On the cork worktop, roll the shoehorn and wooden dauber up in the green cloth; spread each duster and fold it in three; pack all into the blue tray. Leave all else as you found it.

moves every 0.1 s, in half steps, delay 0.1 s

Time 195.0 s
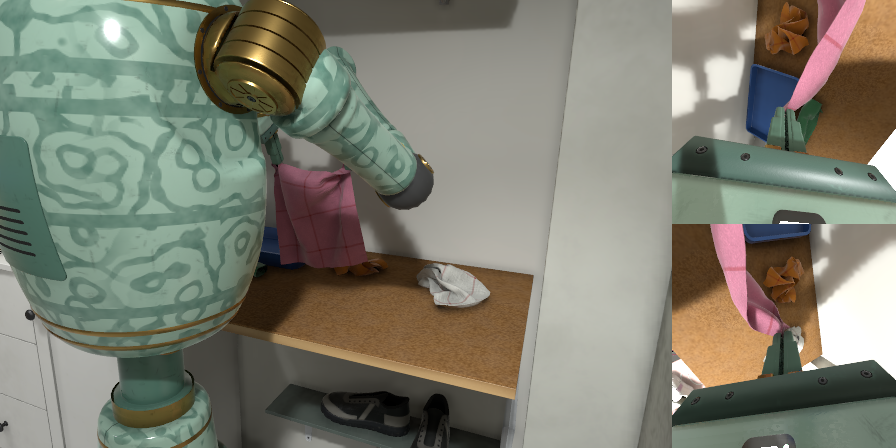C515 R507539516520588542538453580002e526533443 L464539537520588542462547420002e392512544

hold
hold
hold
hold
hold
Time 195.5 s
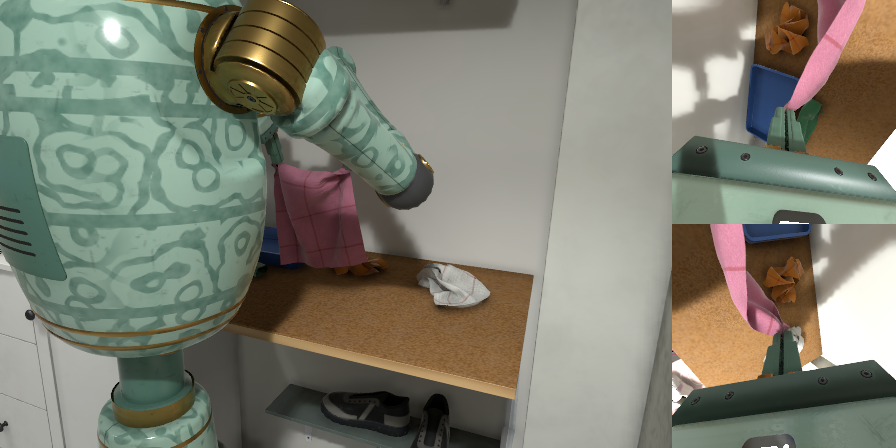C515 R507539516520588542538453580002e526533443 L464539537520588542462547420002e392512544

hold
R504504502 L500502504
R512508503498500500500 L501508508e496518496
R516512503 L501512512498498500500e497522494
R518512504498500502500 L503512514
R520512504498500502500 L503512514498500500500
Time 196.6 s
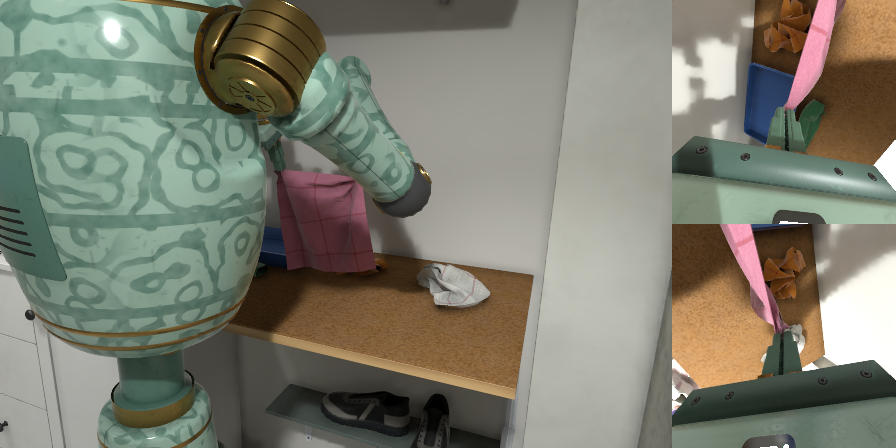C515 R514544518519590540539456581002e524537442 L465544542518590540461544419002e391518542

hold
hold
hold
hold
hold
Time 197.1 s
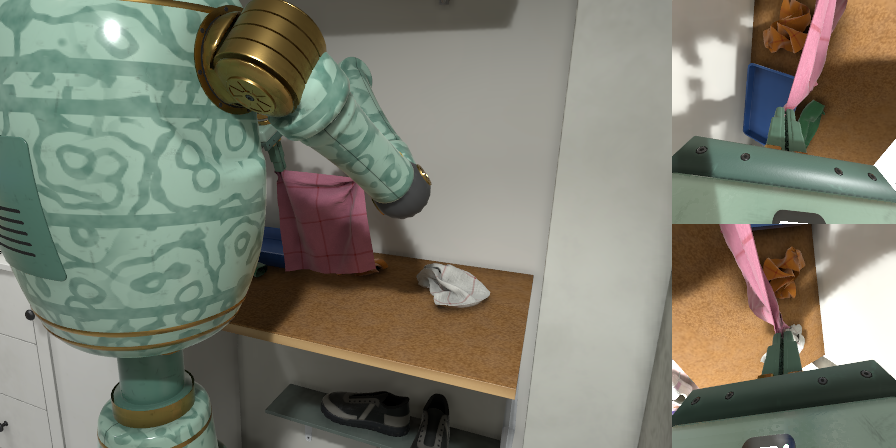C515 R515544519519590540539456581002e524537442 L465544542519590539461543419002e391519542

hold
hold
hold
hold
hold
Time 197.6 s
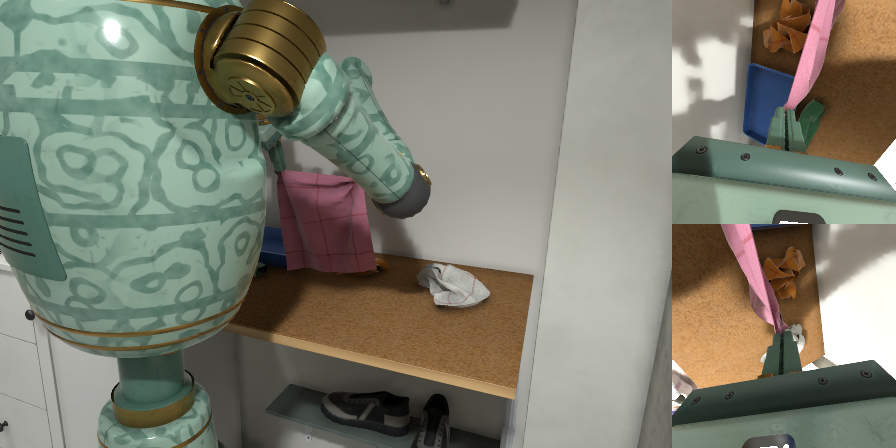C515 R515544519519590540539456581002e524537442 L465544542519590539461544419002e391519542

hold
hold
hold
hold
hold
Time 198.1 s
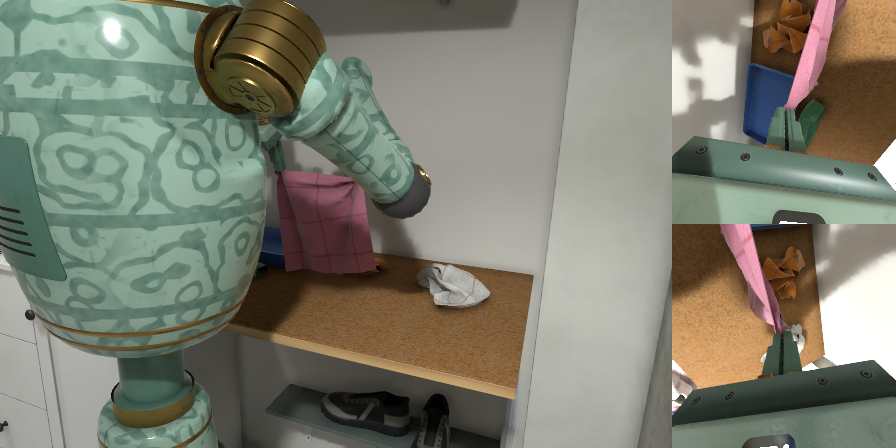C515 R515544519519590540539456581002e524537442 L465544542519590539461544419002e391519542

hold
hold
hold
hold
R510506505 L509506507
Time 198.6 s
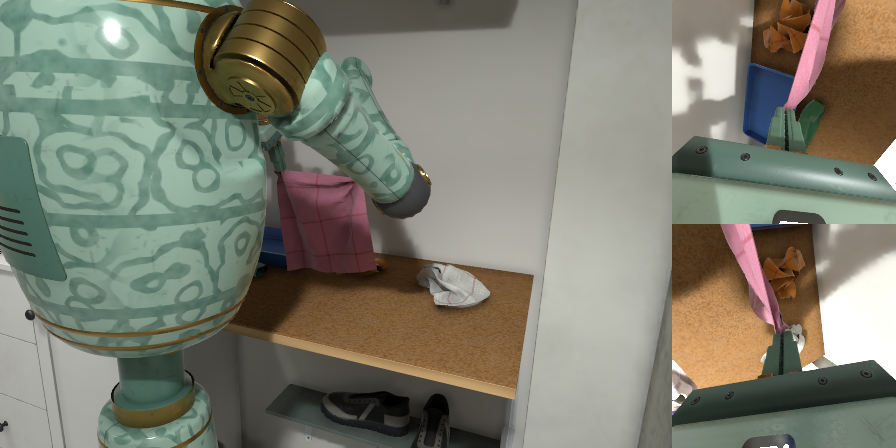C515 R515544519519590540539456581002e524537442 L465544542519590539461544419002e391519542

R521516510e480518502 L515514515
R519524508e470526499 L513524511
R510530499e475528492 L504530500
R494536476498500500500 L490536479500500500500
R480544454496500500500 L478544456498500502500
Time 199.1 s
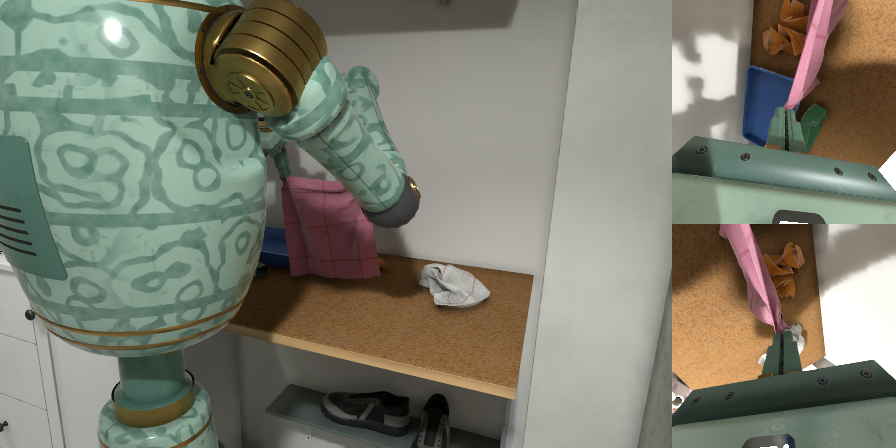C515 R518549520518590539539457581002e519541441 L468549543519590539461543419002e392523540

R475548444496502500500 L473550446496500502500e483530485
R475552442494500501500 L471552444494500503500e485534483
R475552446492500503500 L473552446494498505500e485530485
R478550452492500503500 L476550452494498505500e487526485
R478550452492500503500 L476550454492500505500e485528483
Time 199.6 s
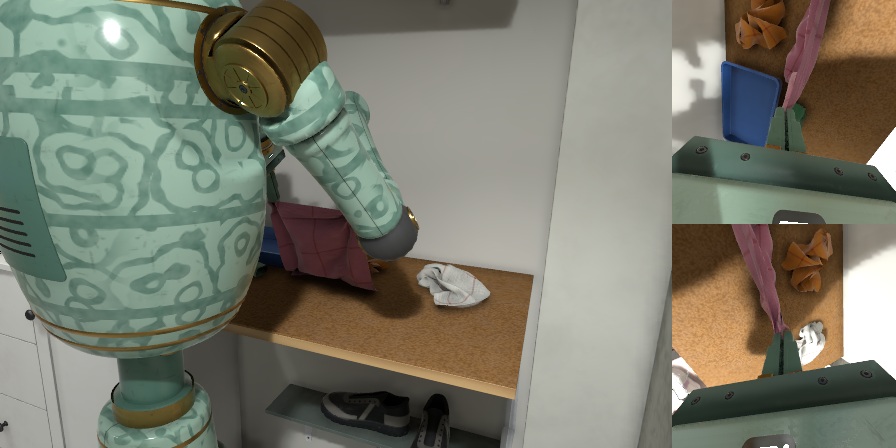C515 R512562507517592536540461583002e518551429 L462562530517592536461540417002e388531536

R478552450492500503500 L476552452492500505500
R478550452492500503500 L476550452492500505500
R478550454490500505500 L476552454490500505500
R480550454490500505500e488518459 L476552454490500505500
R480552454490500503500e488518459 L476552454490500505500
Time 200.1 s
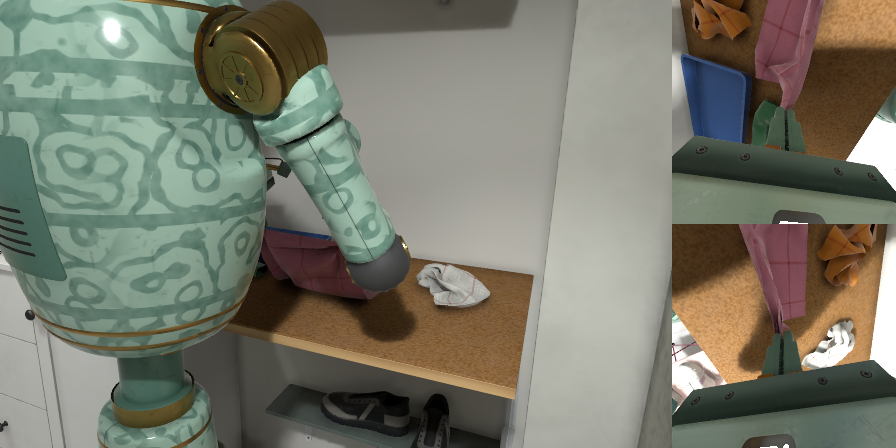C515 R506576494514595529541468585002e513559417 L456575518514595529459532415002e384539531

R478552454488500503500e484518459 L478552454490500505500
R478552454488500505500e481516462 L478554454488500505500
R480552456488500505500e480514460 L476554456488498505500
R480552456488500505500e481514462 L476554456489500507500
R478554454486500505500e479512464 L478554454487500507500
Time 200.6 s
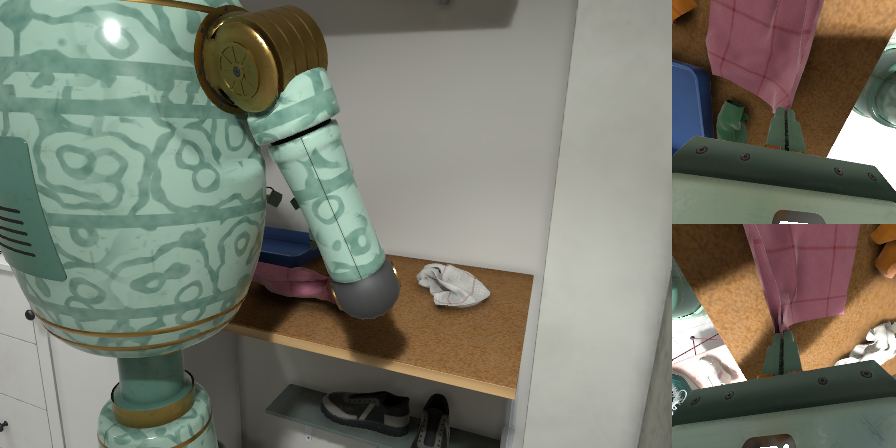C515 R500590482510598520542478588002e509564406 L450590506510598520459522412002e380546524

R478554454485500507500e479510466 L478554454487500507500
R478554452485500507500e479508468 L476556452485500507500
R478554452485500507500e481508469 L476556450483500508500
R480544458484500505500 L478546456485500507500
R485530465488500505500 L483530465488500505500
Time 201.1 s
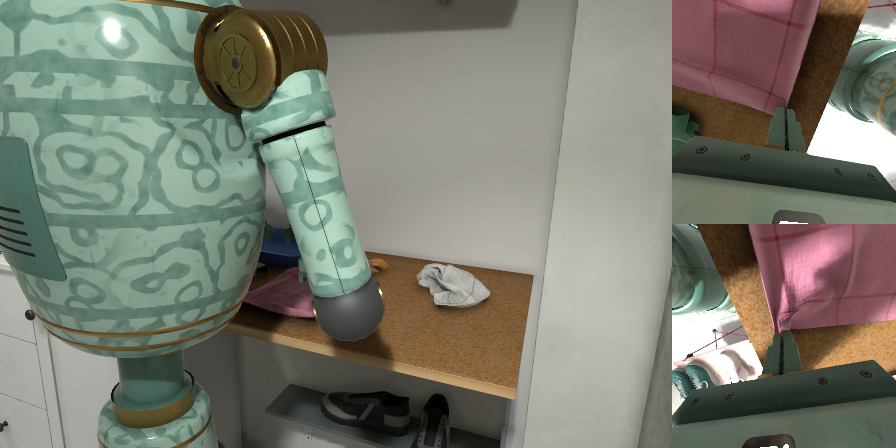C515 R494605469503600507543492590002e503567396 L444605493503600507458507410002e376552518

R490520475492500503500 L486520475492500505500
R492512481494500503500 L488512481
R495504490 L493506491498500502500
hold
R500500500 L498502498498500500500
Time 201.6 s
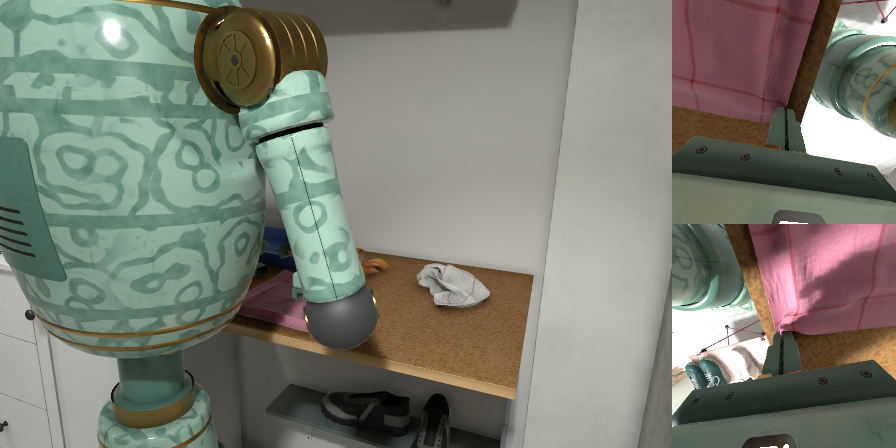C515 R491610463500600500543500590002e501567393 L441610487500600501457501410002e375554515

hold
hold
R502500498500500500528 L500502500500500500528
hold
hold
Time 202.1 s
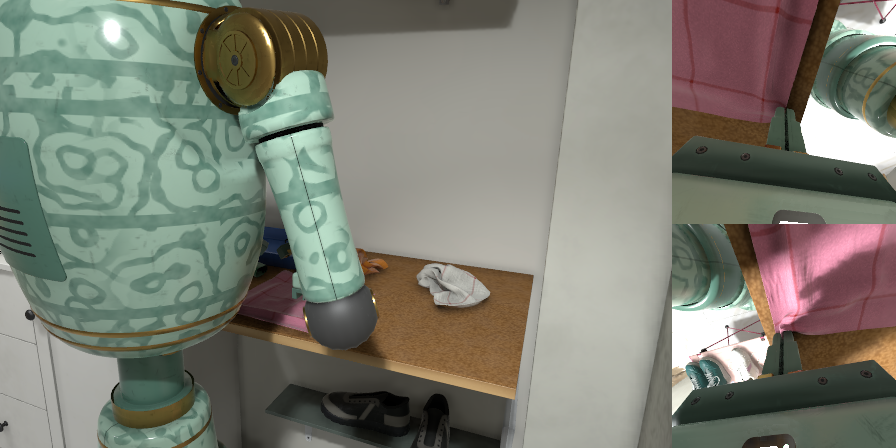C515 R491610463500600500543500590014e500567393 L441610487500600500457500410013e375554515

R498498500
hold
hold
R500500500
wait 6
L498500502
hold
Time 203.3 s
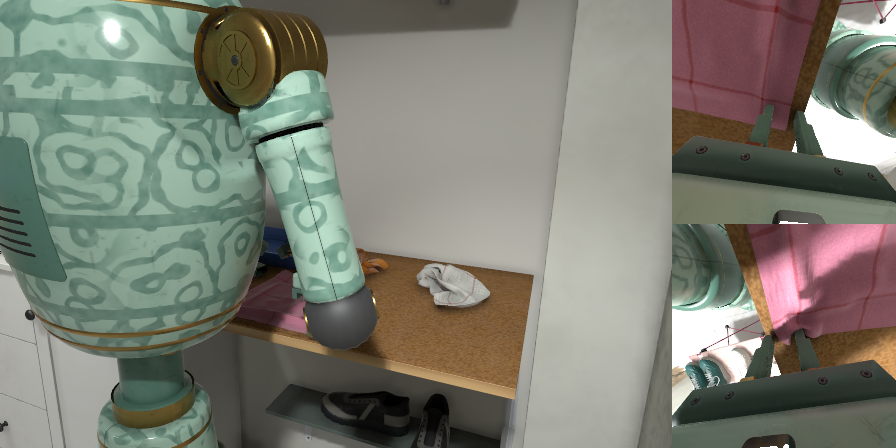C515 R491610463500600500543500590030e501567393 L441610487500600500457500410030e375554515

L500500500
hold
R500494498 L498494496
R497482492 L495482494
R497472490 L493472493
R499468490 L493468493
